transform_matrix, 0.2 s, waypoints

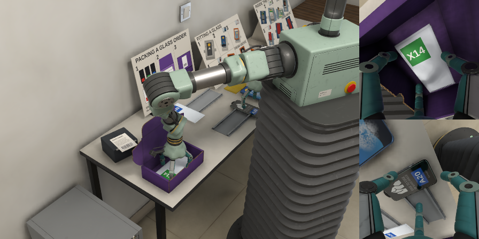R 422 -19 59, 0 0 -100, -87 49 0, 100, tips 0 -58 146, 50 29 147, -50 29 147. L 167 499 27, 3 1 -100, 86 50 3, 102, tips 0 59 147, 51 -30 147, -51 -29 147. Base. Camera -915 899 1134, 75 -29 -60, -37 -93 0
right matrix: -0.492 -0.871 0.003 0.422 -0.871 0.492 0.001 -0.019 -0.002 -0.003 -1.000 0.059; gripper: 0.100; thumb: 0.000 -0.058 0.146; index: 0.050 0.029 0.147; middle: -0.050 0.029 0.147
left matrix: -0.502 0.865 0.026 0.167 0.865 0.501 0.015 0.499 -0.001 0.030 -1.000 0.027; gripper: 0.102; thumb: 0.000 0.059 0.147; index: 0.051 -0.030 0.147; middle: -0.051 -0.029 0.147
base: 0.000 0.000 0.000

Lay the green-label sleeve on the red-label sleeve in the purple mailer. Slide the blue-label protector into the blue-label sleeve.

right matrix: -0.492 -0.871 0.003 0.422 -0.871 0.492 0.000 -0.019 -0.002 -0.003 -1.000 0.059; middle: -0.051 0.029 0.147
left matrix: -0.501 0.865 0.027 0.167 0.865 0.501 0.014 0.499 -0.001 0.031 -1.000 0.028; thumb: 0.000 0.058 0.147; index: 0.051 -0.029 0.147; middle: -0.052 -0.030 0.147
